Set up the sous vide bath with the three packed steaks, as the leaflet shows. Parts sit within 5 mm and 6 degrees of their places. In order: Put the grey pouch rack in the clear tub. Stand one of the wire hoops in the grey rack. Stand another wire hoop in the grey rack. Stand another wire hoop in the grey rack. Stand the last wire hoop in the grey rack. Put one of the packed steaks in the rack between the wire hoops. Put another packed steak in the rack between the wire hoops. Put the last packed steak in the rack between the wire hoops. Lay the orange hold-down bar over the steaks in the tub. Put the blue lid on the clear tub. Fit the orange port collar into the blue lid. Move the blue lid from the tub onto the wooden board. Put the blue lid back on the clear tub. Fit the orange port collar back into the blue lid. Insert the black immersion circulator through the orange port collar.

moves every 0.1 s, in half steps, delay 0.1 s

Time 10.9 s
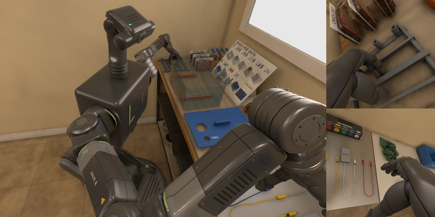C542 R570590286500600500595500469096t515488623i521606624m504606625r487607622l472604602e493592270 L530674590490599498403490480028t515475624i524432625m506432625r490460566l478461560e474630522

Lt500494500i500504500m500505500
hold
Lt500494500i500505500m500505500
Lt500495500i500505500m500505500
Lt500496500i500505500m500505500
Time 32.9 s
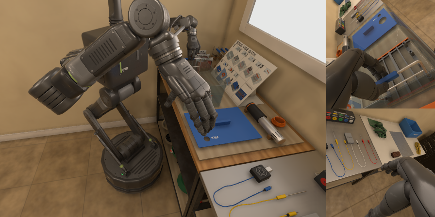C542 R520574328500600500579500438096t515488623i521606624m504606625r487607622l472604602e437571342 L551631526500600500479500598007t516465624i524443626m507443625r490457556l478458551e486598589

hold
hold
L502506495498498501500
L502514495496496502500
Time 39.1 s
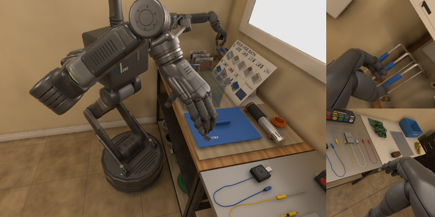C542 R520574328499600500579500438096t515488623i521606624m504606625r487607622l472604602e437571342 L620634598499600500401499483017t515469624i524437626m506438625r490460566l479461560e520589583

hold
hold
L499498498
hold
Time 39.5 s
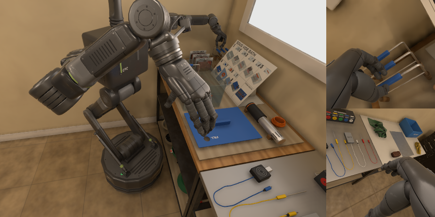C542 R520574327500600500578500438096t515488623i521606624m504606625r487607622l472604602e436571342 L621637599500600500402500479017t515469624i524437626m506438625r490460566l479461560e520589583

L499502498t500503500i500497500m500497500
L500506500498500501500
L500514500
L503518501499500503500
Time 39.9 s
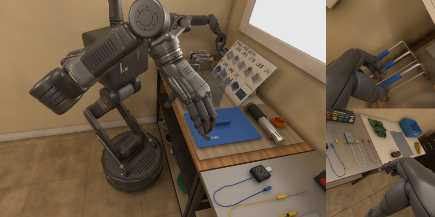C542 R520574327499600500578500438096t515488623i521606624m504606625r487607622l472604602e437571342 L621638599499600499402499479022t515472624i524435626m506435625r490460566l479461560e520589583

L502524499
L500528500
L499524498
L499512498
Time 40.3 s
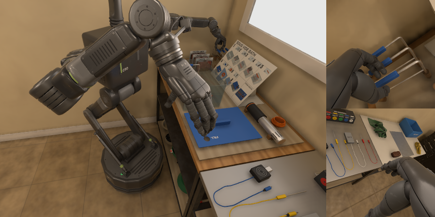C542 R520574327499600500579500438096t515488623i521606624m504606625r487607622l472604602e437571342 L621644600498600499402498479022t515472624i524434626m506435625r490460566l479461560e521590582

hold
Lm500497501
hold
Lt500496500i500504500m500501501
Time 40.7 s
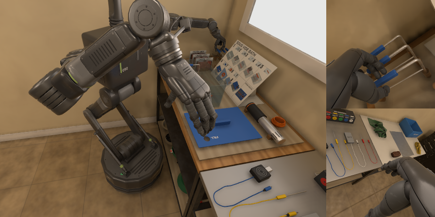C542 R520574327500600500579500438096t515488623i521606624m504606625r487607622l472604602e437571342 L621645600499600499402499479021t515472624i524434626m506437625r490460566l479461560e521590582

Lt500494500i500507500m500503501
Lm500504501
Lt500495500i500507499m500505500
Lt500495500i500507500m500505500
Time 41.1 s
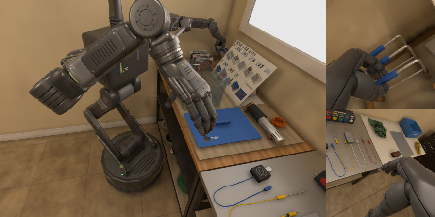C542 R520574328499600500579500438096t515488623i521606624m504606625r487607622l472604602e437571342 L621645600498600499402498479011t515467624i524440626m506440626r490460566l479461560e522590582

Lt500500499i500505500m500506500
Lt501495498i499502499m500502499
Lt501489496i498503497m500503497r500500498l500500498
Lt502482494i498505497m500504496r500500497l501500497
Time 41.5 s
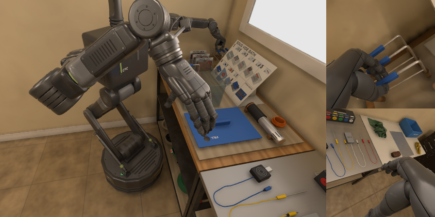C542 R520574327500600500579500438096t515488623i521606624m504606625r487607622l472604602e436571342 L621645600498600499402498479009t515468624i524444626m506443626r490460566l479461560e522590582

Lt502484495
Li499507498r500500497l501499497
Lt501487496m499507497r500500497
L497492499l500500498
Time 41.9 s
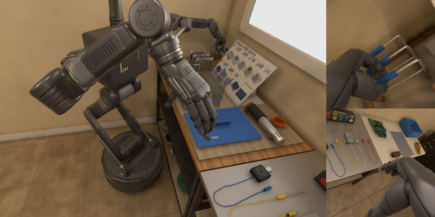C542 R520574327499600500579500438096t515488623i521606624m504606625r487607622l472604602e436571342 L621645600498600499402498479007t515465624i524442626m507442625r490460562l479460556e522590582

L497478499r500500497l500500498
L499458498
L499442498r500499497l500499498
L497432497
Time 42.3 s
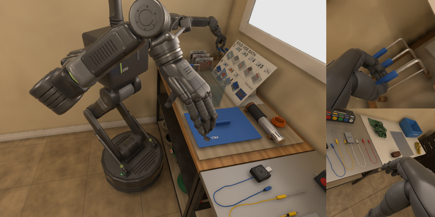C542 R520574327499600500579500438096t515488623i521606624m504606625r487607622l472604602e436571342 L621640600498600499402498479007t515465624i524443626m506443625r490460559l479460554e521590583

L492424492500506500500
L487418484500514500500r499499499l500499498
L475414465500522500500
L460414445500530500500e476498510
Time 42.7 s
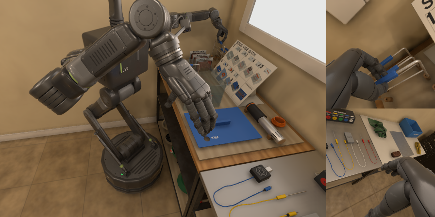C542 R520574327499600500578500438096t515488623i521606624m504606625r487607622l472604602e436571342 L620625598498600499401498485007t515465624i524443626m506443625r490459557l478459552e521588583

L447420431500534500500r500499499e466506512
L441428425500538500500e466504512
L439436421500540500500
L438442420498540501500
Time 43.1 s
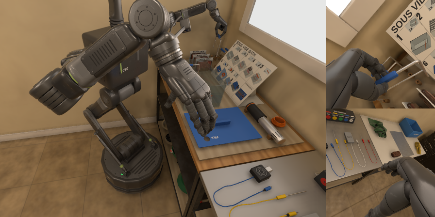C542 R520574327499600500578500438096t515488623i521606624m504606625r487607622l472604602e437571342 L609610584499600500400499509007t515465624i524443626m506442625r490458556l478458551e514588585

L438450420498540501500
L440454419498542501500
L439460417498542501500
L439464417498540501500
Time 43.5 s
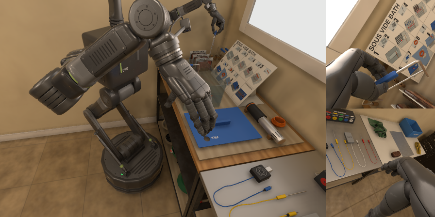C542 R520574327499600500579500438096t515488623i521606624m504606625r487607622l472604602e437571342 L597601569499600500407499536007t515465624i524443626m506443625r490458556l478458551e509588587

L438466418498540501500e498512501
L438468418498542501500
L437474416498542501500
L436478414498542501500
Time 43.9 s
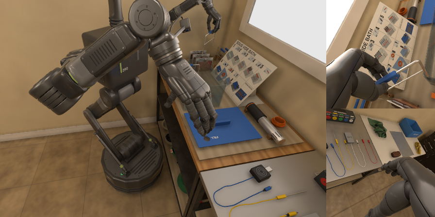C542 R520574327499600500578500438096t515488623i521606624m504606625r487607622l472604602e437571342 L585594553500600500420499561007t515465624i524443626m506442625r490458556l478458551e508590587

L436482414498540501500
L435484412498542501500
L434492408498542501500
L433502407498540501500
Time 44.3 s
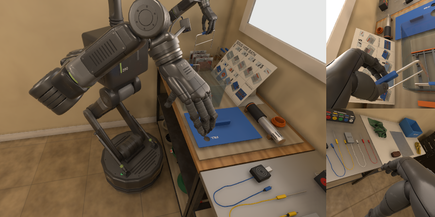C542 R520574327499600500578500438096t515488623i521606624m504606625r487607622l472604602e437571342 L572591536500600500441500580007t515465624i524443626m506442625r490458556l478458551e508591587

L430516406498540501500e510514498
L432530409498538501500e509512496
L442556422499536503500e493516503
L455580439499532503500e479518507
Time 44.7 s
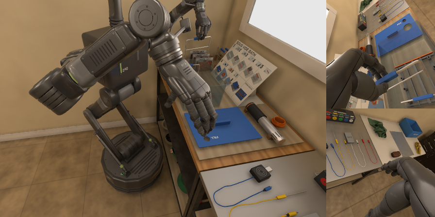C542 R520574327499600500578500438096t515488623i521606624m504606625r487607622l472604602e437571342 L559596519501600501464500593007t515465624i524443626m506442625r490458556l478458551e510593586

L473598461496524502500
L486610482496516502500
L496610495498508501500
L499600498
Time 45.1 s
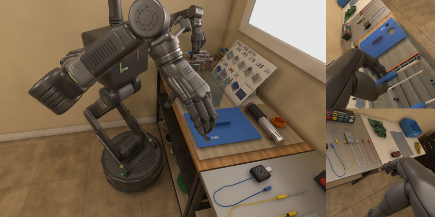C542 R520574327499600500579500438096t515488623i521606624m504606625r487607622l472604602e437571342 L554616513499600500479500598007t515465624i524443626m506442625r490458556l478458551e504595588

L499576498e475510502
L499552498
L499526498
hold
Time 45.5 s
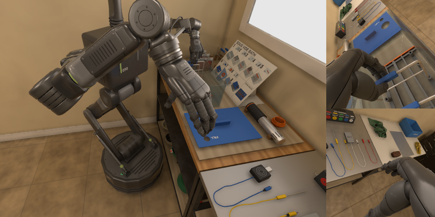C542 R520574327499600500578500438096t515488623i521606624m504606625r487607622l472604602e437571342 L554631513499600500479500598007t515465624i524443626m506442625r490458556l478458551e498597589

hold
hold
L500506496499498503500
L501516493499496503500
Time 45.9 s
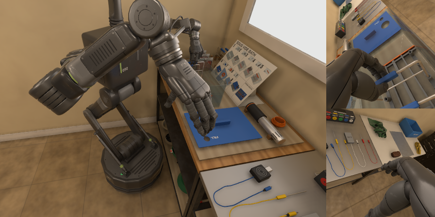C542 R520574327500600500579500438096t515488623i521606624m504606625r487607622l472604602e437571342 L554631513500600499479500598007t515465624i524443626m506442625r490458556l478458551e497597589

L501520493
L500516496
L499514498
L499512498
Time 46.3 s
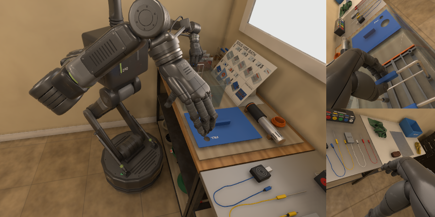C542 R520574327499600500579500438096t515488623i521606624m504606625r487607622l472604602e437571342 L554635512498600499478501597007t515465624i524443626m506442625r490458556l478458551e497596589

L499510498
L499508498
L499510498
L499514498
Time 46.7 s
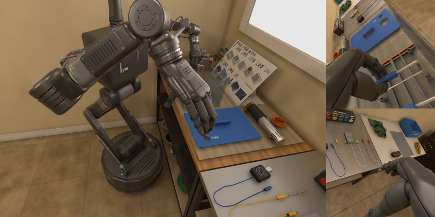C542 R520574327499600500579500438096t515488623i521606624m504606625r487607622l472604602e437571342 L554638512499600499478501597007t515465624i524443626m506442625r490458556l478458551e497596589

L500518500
L500520500t502487496i498508497m499506498r500499500
L499518498
L499514498
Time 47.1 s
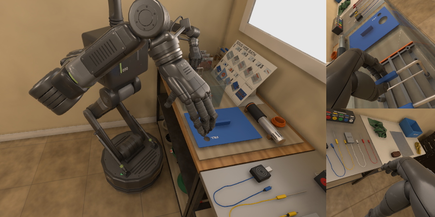C542 R520574327500600500579500438096t515488623i521606624m504606625r487607622l472604602e437571342 L554642512498600499478501597007t515465624i524443625m506442625r490457556l478458551e496596589

L499508498
hold
hold
L500498500t501493498i500504499m500503499
L500492500t501500500i500501500m500501500
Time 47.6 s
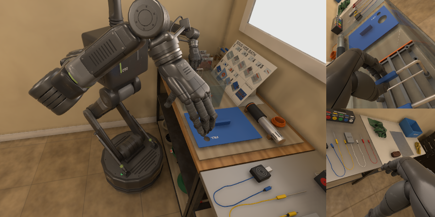C542 R520574327500600500579500438096t515488623i521606624m504606625r487607622l472604602e437571342 L554643512499600499478501597007t515465624i523443625m506443625r490457556l478458551e496596589

L499482498t500501500i500499500m500499500
L500468500t500501500i499498500m500498500e500508500
L504454505500496500500t500501500i500497500m500497500
L514444514500492500500t500502500i500496500m500496500
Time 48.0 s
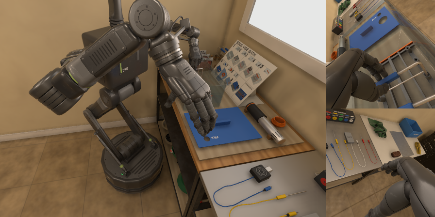C542 R520574327499600500579500438096t515488623i521606624m504606625r487607622l472604602e437571342 L554640512499600499478501597011t515467624i523442626m506441626r490457556l478458551e496596589

L532446536499482498500t500505500i500494500m500494500r500500503l500501501
L552454558499474498500t500504500r500503506l500502505
L565464577497466497500i500497500r500501504l500501504e488502498
L571470583498464496500r500503504l501501506e492504501
